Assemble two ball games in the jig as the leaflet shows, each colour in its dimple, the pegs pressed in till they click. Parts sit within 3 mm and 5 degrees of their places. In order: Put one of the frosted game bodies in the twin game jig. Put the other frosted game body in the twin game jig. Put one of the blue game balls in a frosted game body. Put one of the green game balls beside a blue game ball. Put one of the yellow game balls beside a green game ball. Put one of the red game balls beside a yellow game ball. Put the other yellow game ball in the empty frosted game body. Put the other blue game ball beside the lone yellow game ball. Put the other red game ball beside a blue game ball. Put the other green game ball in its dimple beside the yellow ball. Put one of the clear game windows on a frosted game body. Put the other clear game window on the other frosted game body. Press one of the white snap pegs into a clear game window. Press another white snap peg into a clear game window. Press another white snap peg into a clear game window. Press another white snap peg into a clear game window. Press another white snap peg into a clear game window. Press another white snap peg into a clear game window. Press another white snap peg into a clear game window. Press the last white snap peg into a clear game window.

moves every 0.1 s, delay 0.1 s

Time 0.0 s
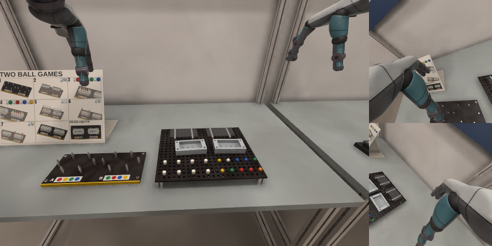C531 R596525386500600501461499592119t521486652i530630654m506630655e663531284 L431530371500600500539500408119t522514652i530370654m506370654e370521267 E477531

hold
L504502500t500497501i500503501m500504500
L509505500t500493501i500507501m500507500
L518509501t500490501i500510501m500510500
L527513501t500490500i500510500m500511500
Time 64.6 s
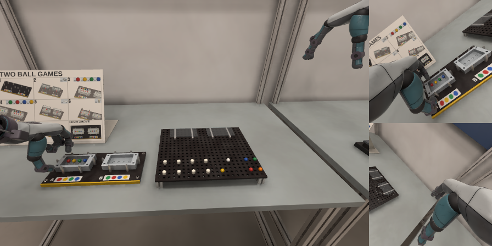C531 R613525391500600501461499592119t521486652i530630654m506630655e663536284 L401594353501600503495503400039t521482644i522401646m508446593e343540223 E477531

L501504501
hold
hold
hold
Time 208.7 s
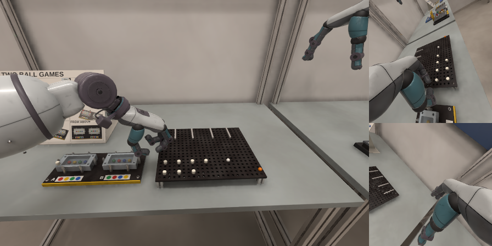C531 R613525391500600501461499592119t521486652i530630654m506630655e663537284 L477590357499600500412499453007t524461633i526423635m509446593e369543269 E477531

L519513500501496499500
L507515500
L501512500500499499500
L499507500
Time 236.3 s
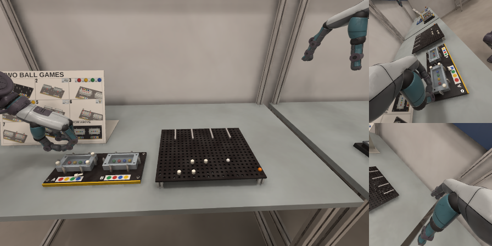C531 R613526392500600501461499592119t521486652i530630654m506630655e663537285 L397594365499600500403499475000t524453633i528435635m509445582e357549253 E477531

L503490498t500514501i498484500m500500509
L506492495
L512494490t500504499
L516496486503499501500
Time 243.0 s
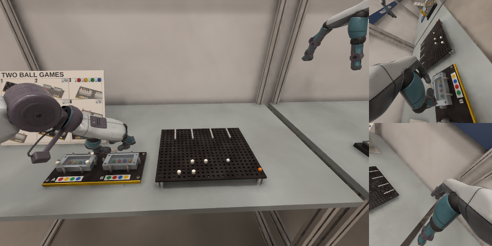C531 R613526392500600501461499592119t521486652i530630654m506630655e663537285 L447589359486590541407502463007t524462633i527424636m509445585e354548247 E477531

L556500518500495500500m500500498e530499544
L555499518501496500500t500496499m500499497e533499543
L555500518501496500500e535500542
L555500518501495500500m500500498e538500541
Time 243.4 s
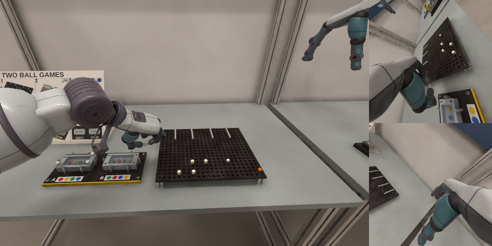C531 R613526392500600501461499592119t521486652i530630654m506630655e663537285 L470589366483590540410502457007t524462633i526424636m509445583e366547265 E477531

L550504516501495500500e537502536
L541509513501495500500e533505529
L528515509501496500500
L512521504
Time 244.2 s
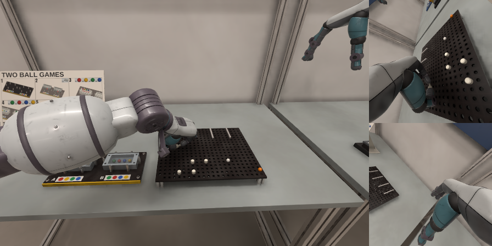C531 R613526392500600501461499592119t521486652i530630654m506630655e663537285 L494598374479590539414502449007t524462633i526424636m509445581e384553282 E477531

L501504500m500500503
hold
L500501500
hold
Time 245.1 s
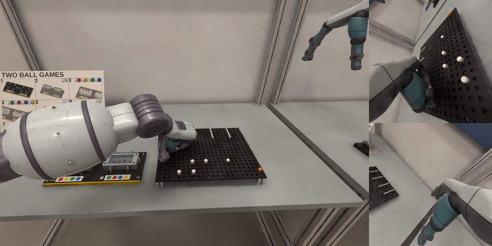C531 R613526392500600501461499592119t521486652i530630654m506630655e663537285 L494600374479590539414502449007t524462634i527424636m509445584e384554282 E477531

Lt500502500i500498500
Lt500502500i500498500
Lt500505500i499495500
Li499492500m500501504
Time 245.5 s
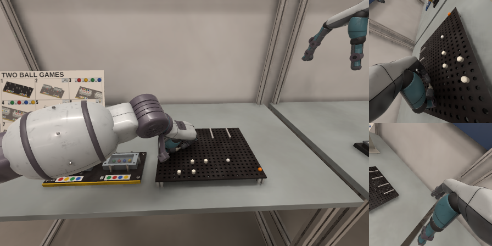C531 R613526392500600501461499592119t521486652i530630654m506630655e663537285 L494600374479590539414502449011t524464633i527422636m509445584e384554282 E477531

Li499495500m500501506
Lm500500506
L500498500m500500504
L500494500
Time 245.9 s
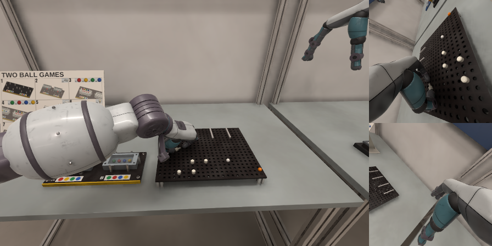C531 R613526392500600501461499592119t521486652i530630654m506630655e663537285 L494600374479590539414502449017t524468633i526416636m509446591e384554282 E477531

L500489500m500500502
L500484500e501487502
L500485500
hold
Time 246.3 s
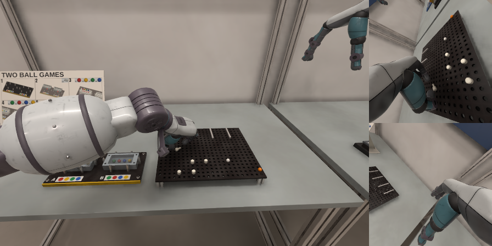C531 R613526392500600501461499592119t521486652i530630654m506630655e663537285 L494596374479590539414502449017t524468633i526416636m509446593e384552282 E477531

hold
hold
hold
hold
hold
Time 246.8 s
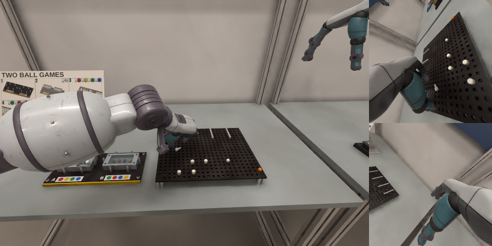C531 R613526392500600501461499592119t521486652i530630654m506630655e663538285 L494595374479590539414502449017t524468633i526416636m509446593e384550282 E477531

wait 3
L500496500t500497500i500504500
L500492500t500495500i500506500
L500493500
L500497500
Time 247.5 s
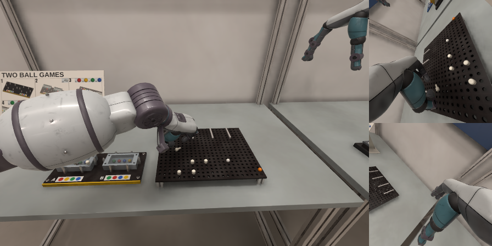C531 R613526392500600501461499592119t521486652i530630654m506630655e663538285 L494593374479590539414502449013t524466634i526419636m509446593e384550282 E477531

L500499500
L500498500500499499500t500499500
L500497500499494495500t500503499i500501499m500500499
L499497501498490490500t501501498i501503498m500500497
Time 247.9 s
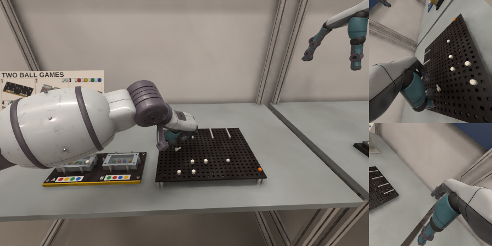C531 R613526392500600501461499592119t521486652i530630654m506630655e663538285 L494592374480590539414503449009t524463634i526422636m509446593e384549282 E477531

L498498501497487487500t500499500i500499500m499500500
L498498501497486487500t500500501i500501500m500500501
L498497501497486487500t500498500i500502500m500500498
L498497501497487487500t500499500i500499500m500500501e496515494
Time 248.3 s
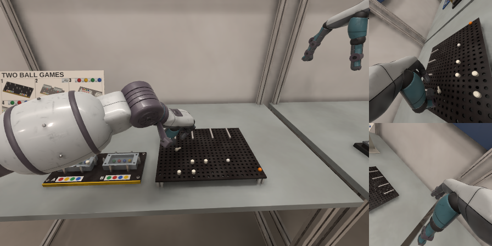C531 R613526392500600501461499592119t521486652i530630654m506630655e663538285 L494591374488594532426513435009t524464633i526422635m508446592e383555281 E477531

L498498500498487487500
L498498500498486487500
L498499500497486487500e497516494
L499498500497487487500
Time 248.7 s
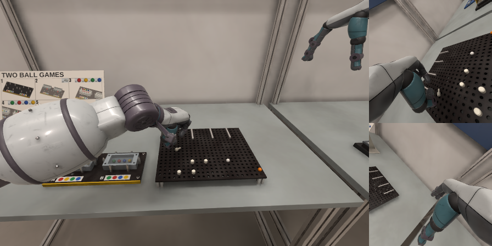C531 R613526392500600501461499592119t521486652i530630654m506630655e663538285 L493590374501596527443523421009t524463633i526421635m508446593e381562278 E477531

L499499499498487487500
L499499498498486487500
L498500498497486488500
L498500498497487488500
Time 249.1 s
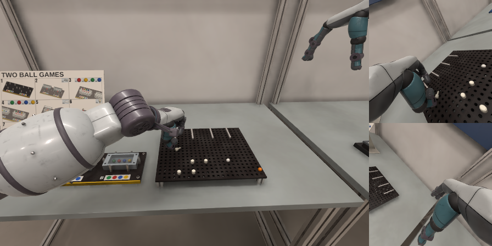C531 R613526392500600501461499592119t521486652i530630654m506630655e663537285 L493589373515596525465528411009t524463633i526421635m508446593e380569275 E477531

L498501498498487487500
L499502498498486487500e502520493
L499503499497486487500
L499503499497487487500
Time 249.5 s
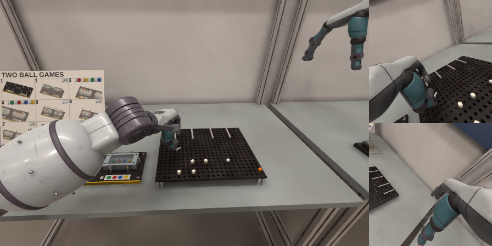C531 R613526392500600501461499592119t521486652i530630654m506630655e663537285 L493589373528593525489529405009t524463633i526421635m508446593e381578272 E477531

L499504498497487487500
L498503499498486488500
L499504499498486488500
L499504499497486487500e508520495
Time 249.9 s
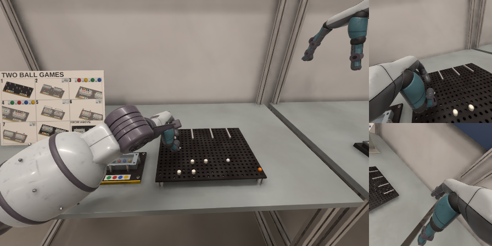C531 R613526392500600501461499592119t521486652i530630654m506630655e663537285 L493590372540587528513524404009t524463633i526421635m508446593e383588270 E477531

L499504499497487487500
L499503499497487488500
L500504499497486488500
L500504499498486487500
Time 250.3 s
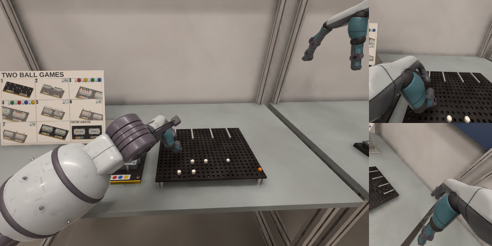C531 R613526392500600501461499592119t521486652i530630654m506630655e663537285 L493591372550580532535515408009t524463633i526421635m508446593e387596267 E477531

L500504499498486487500
L499504499497487488500e512517496
L500507499498492493500
L500511500
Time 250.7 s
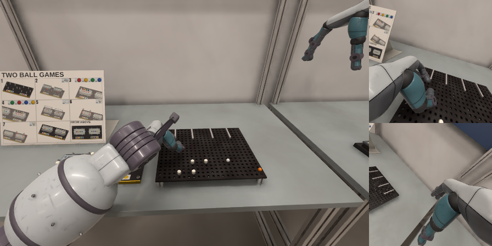C531 R613526392500600501461499592119t521486652i530630654m506630655e663537285 L493592372557571540554503416009t524463633i526421635m508446593e392605265 E477531

L501510500
L500506500
hold
L500501500
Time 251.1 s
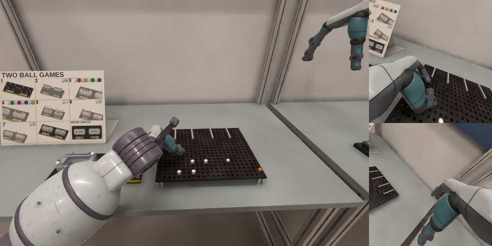C531 R613526392500600501461499592119t521486652i530630654m506630655e663538285 L493596372558571541557502418009t524463633i526421635m508446593e393608263 E477531

hold
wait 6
L500502500500499499500
L500505501
L500508500
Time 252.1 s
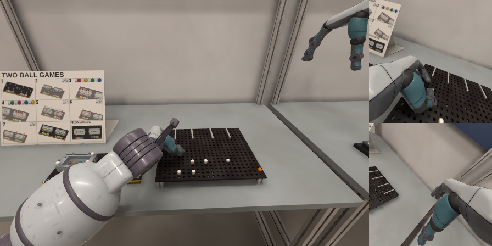C531 R613526392500600501461499592119t521486652i530630654m506630655e663538285 L493597372558570542557501418009t524463633i526421635m508446593e393609263 E477531

L500509500
L500509500
L500508500
L500505500
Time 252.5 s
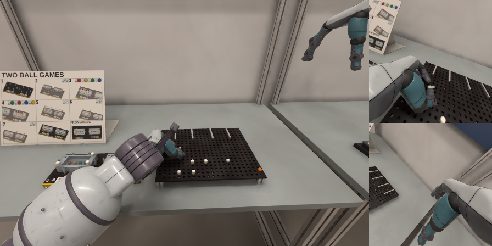C531 R613526392500600501461499592119t521486652i530630654m506630655e663538285 L493600372558570542557501418009t524463633i526421635m508446593e394610262 E477531

Le499499500
L500501500500499500500
hold
hold
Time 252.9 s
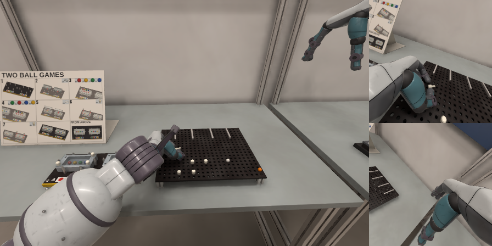C531 R613526392500600501461499592119t521486652i530630654m506630655e663538285 L493601372557570542558501419009t524463633i526421635m508446593e394611261 E477531

Lt500499500i500501500
Lt500495500i500505500
hold
Li501505500
Lt500498500i501505500
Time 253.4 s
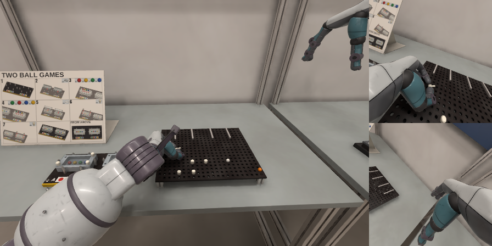C531 R613526392500600501461499592119t521486652i530630654m506630655e663538285 L493601372557570542558501419002t524458633i527426635m508446593e394611261 E477531

Lt500498500i501505500
Lt500497500i500505500
Lt500501500i499500500
L500500500t500499499i500501499m500500499
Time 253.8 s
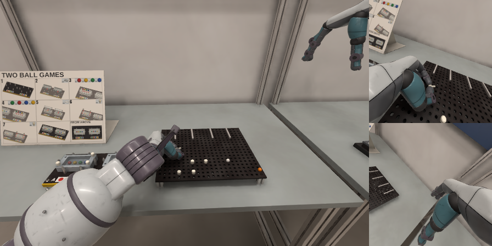C531 R613526392500600501461499592119t521486652i530630654m506630655e663538285 L493601372557570542558501419000t524457633i527430636m508446593e394611261 E477531

Lt500498498i501503498m500501496
hold
Lt500496499i500504499m500500496
Lt500497500i500503499m500500496
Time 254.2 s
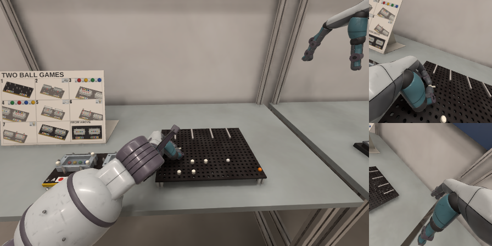C531 R613526392500600501461499592119t521486652i530630654m506630655e663538285 L493601372557570542558501419000t524457632i528431635m508447589e394611261 E477531

Lt500498500i500502499m500500496
Lm500500497
L500500500m500499498
L500497500
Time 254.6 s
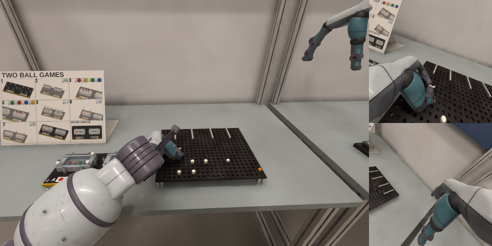C531 R613526392500600501461499592119t521486652i530630654m506630655e663538285 L493601372557570542558501419000t524457633i527431636m508446585e394611261 E477531

L500493500
L500488500
L500486500
L500490501e498493505
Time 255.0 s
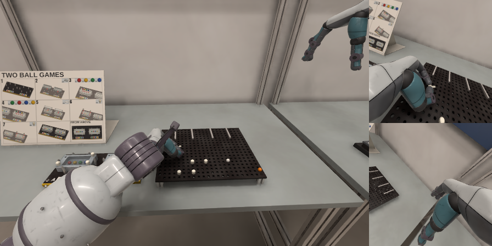C531 R613526392500600501461499592119t521486652i530630654m506630655e663538285 L493598372558570542558501419000t524457633i527431636m508446584e394610262 E477531

L500495501
L500497500
L500497500500501501500
L501496500501505506500
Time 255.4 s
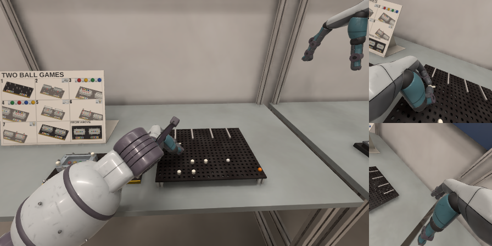C531 R613526392500600501461499592119t521486652i530630654m506630655e663537285 L493595372557570542558502418000t524457633i527431636m508446584e393608264 E477531

L501495501502509512500
L501494501503511515500
L501495500503511515500
L501495500503511515500e489475509
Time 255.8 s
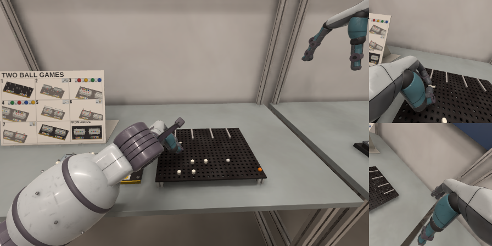C531 R613526392500600501461499592119t521486652i530630654m506630655e663537285 L493594372550578538546513412000t524457633i527431636m508446584e391602266 E477531

L501495501503512515500
L501495501503512516500
L501495500502511515500t501498499m500500501
L502495500502511515500
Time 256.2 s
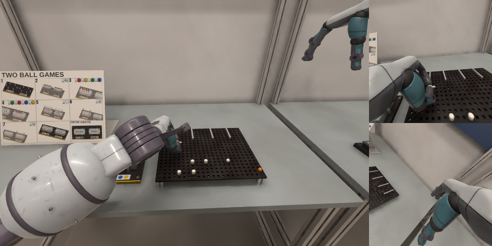C531 R613526392500600501461499592119t521486652i530630654m506630655e663537285 L493592372535587534524527407000t524457633i527431636m508446584e386590271 E477531

L502495500503512515500
L501496500503512515500e493475507
L500496500502511515500
L501495500502511515500
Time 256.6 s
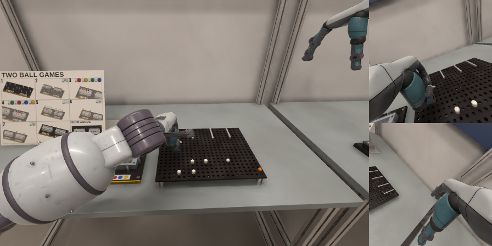C531 R613526392500600501461499592119t521486652i530630654m506630655e663537285 L493591372522592533504533406000t524456633i527430636m508446585e384583273 E477531

L502496500503511515500
L501496500503512515500
L501497499503512515500
L500496499503511515500e497475505
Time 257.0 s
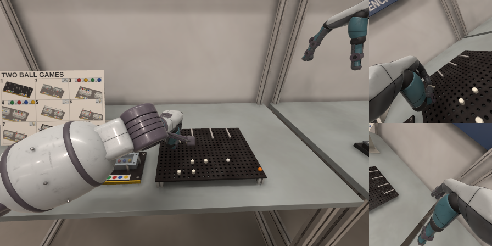C531 R613526392500600501461499592119t521486652i530630654m506630655e663537285 L493589372507593535481536409000t524456633i527430636m508446585e383573276 E477531

L500497499502511515500
L499498499502511515500
L499500498502511515500
L498501498503511515500
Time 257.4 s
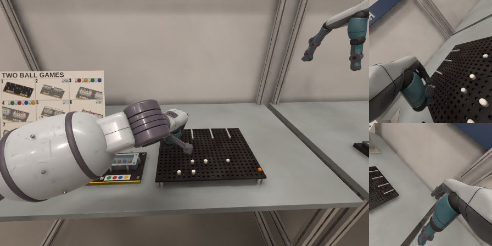C531 R613526392500600501461499592119t521486652i530630654m506630655e663538285 L492589372492592539459532415000t524456633i527430636m508446585e382564278 E477531

L499501499503512515500
L500503499502512515500e500479504
L500503499502511516500
L501504499503511515500
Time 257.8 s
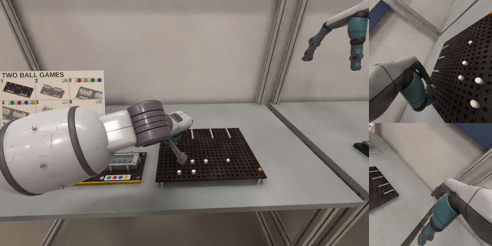C531 R613526392500600501461499592119t521486652i530630654m506630655e663538285 L491589372479587545439524424000t524456633i527430636m508446585e381556279 E477531

L501504499503511515500
L500505498502511515500
L501504498502511515500
L502504499503512515500e503479504
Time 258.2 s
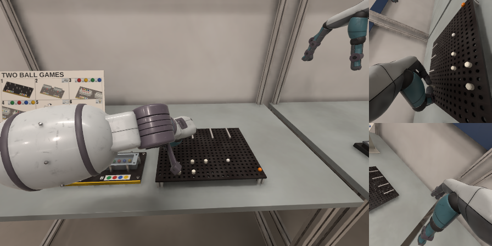C531 R613526392500600501461499592119t521486652i530630654m506630655e663537285 L491591372468578553424512436000t524456633i527430636m508446585e382549281 E477531

L501504499503511514500
L500505499501507509500
L500508500
L500508500
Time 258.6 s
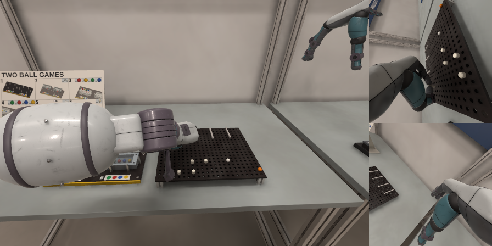C531 R613526392500600501461499592119t521486652i530630654m506630655e663537285 L491592372463571560415500447000t524456633i527430636m508446585e383542282 E477531

L500506500
hold
hold
Lt500499500
hold
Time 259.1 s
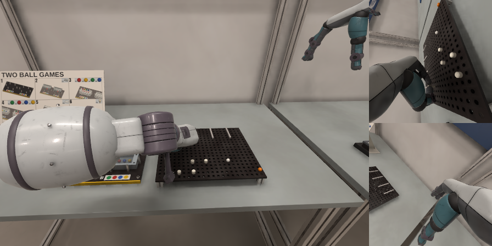C531 R613526392500600501461499592119t521486652i530630654m506630655e663537285 L491594372463571560415500447000t524456633i527430636m508446585e383544282 E477531

hold
hold
hold
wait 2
L500502499506501499500
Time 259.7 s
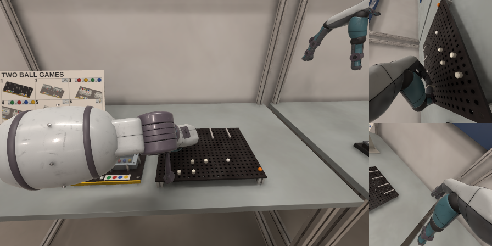C531 R613526392500600501461499592119t521486652i530630654m506630655e663537285 L491594372463571560415500447000t524457633i527430636m508446585e383544282 E477531

L499504499511503497500
L498506498514504496500
L497505498513504496500t500498499i501503498
L499505498509503498500t500497499i501504498m500500499
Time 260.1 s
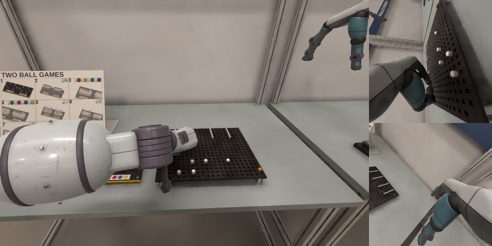C531 R613526392500600501461499592119t521486652i530630654m506630655e663537285 L491595372467564569414510450000t524457633i527431636m508446585e380551279 E477531

Lm500500498
L501503500m500499497
L501503500t500498500i500503499m500500499
L500504500m500500501
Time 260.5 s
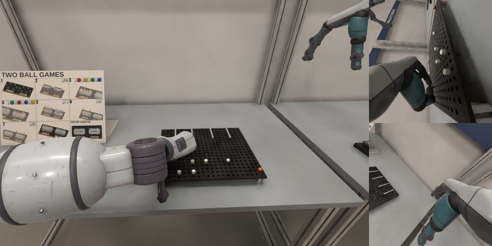C531 R613526392500600501461499592119t521486652i530630654m506630655e663537285 L491596371470559575413515453000t524457633i528431635m508445583e378557276 E477531

hold
L500502500t501498499m500500502
hold
hold
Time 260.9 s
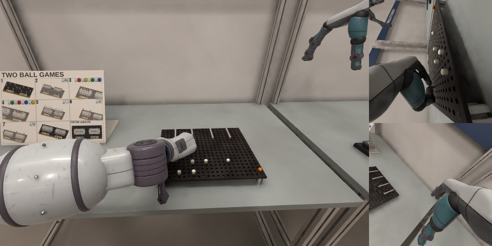C531 R613526392500600501461499592119t521486652i530630654m506630655e663537285 L491597371470559575413515453000t524457634i527431636m508445584e378558276 E477531

hold
L499504500t501497499i501504498m500500499
L499507500m500500498
Lt501496498i501505497m500500497
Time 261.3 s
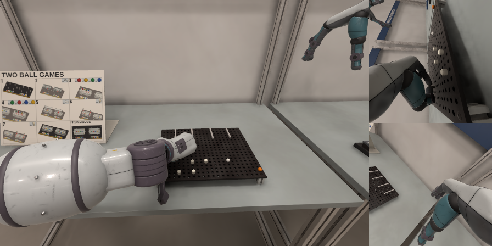C531 R613526392500600501461499592119t521486652i530630654m506630655e663537285 L491597371470559575413515453000t524457633i527431636m508445585e378558276 E477531

Lt501496499m500500497
Lm500499497
hold
Lt501497499i501502499
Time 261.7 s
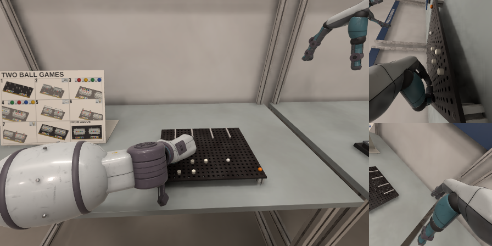C531 R613526392500600501461499592119t521486652i530630654m506630655e663537285 L491599371470559575413515453000t524456633i528432635m509445581e378559276 E477531

Lt500499500i500501500m500501501
Lt500501500i500499500
hold
Lt500501500
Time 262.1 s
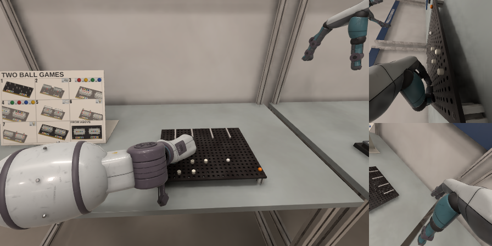C531 R613526392500600501461499592119t521486652i530630654m506630655e663537285 L491599371470559575413515453000t524456633i528431635m509445581e378559276 E477531

Lt500502500i500499500
Lt500504500i499497500
Lt500507500i498491500m500500504
Lt501505500i499492500m500500507
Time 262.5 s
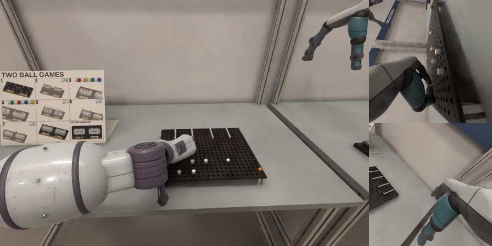C531 R613526392500600501461499592119t521486652i530630654m506630655e663537285 L491599371470559575413515453001t524459633i527430635m509446581e378559276 E477531

Lt500502500m500500508
Lt500499500m500500507
Lt500499500i500499500
Lm500500503
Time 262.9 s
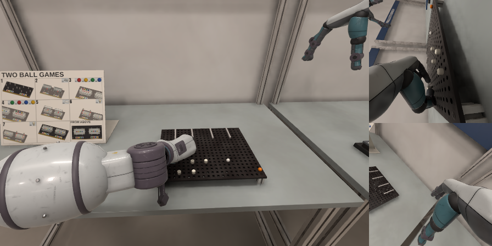C531 R613526392500600501461499592119t521486652i530630654m506630655e663537285 L491599371470559575413515453009t524463633i526422635m509446590e378559276 E477531

L501495500e500493501
L501490500e499490501
L500487500e499489501
L500488500e498491501
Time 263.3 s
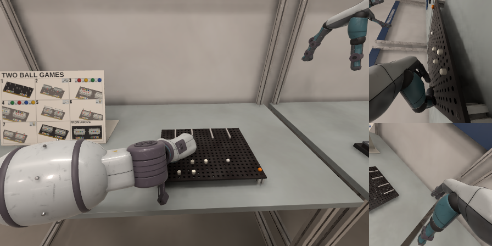C531 R613526392500600501461499592119t521486652i530630654m506630655e663538285 L491597371470559575413515453008t524462633i526421635m509446593e378557276 E477531

L500491501
L500497500
hold
hold
